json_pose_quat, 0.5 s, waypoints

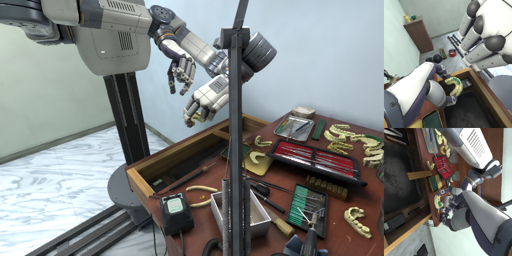R 493 106 964, 36 -43 -83, 73 68 -4, 5, tips 15 32 124, 15 61 126, 6 44 74, -10 40 66, -22 39 60. L 564 132 897, -39 -14 -91, -26 96 -4, 49, tips 15 -15 124, 23 -78 126, 7 -79 125, -10 -43 56, -22 -42 51. Base. Camera 995 -84 1134, -79 36 -49, 44 90 -4
{"right": {"position": [0.493, 0.106, 0.964], "rotation": [0.259, 0.375, 0.880, -0.132], "gripper": 0.005, "thumb": [0.015, 0.032, 0.124], "index": [0.015, 0.061, 0.126], "middle": [0.006, 0.044, 0.074], "ring": [-0.010, 0.040, 0.066], "little": [-0.022, 0.039, 0.060]}, "left": {"position": [0.564, 0.132, 0.897], "rotation": [0.207, 0.125, -0.969, 0.045], "gripper": 0.049, "thumb": [0.015, -0.015, 0.124], "index": [0.023, -0.078, 0.126], "middle": [0.007, -0.079, 0.125], "ring": [-0.010, -0.043, 0.056], "little": [-0.022, -0.042, 0.051]}, "base": [0.000, 0.000, 0.000]}

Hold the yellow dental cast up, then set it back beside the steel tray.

{"right": {"position": [0.515, 0.119, 0.954], "rotation": [0.257, 0.369, 0.885, -0.123], "gripper": 0.006, "index": [0.015, 0.061, 0.125], "middle": [0.006, 0.043, 0.074], "little": [-0.021, 0.039, 0.060]}, "left": {"gripper": 0.034, "thumb": [0.016, -0.036, 0.120], "index": [0.023, -0.068, 0.124], "middle": [0.006, -0.069, 0.123], "little": [-0.021, -0.041, 0.051]}}
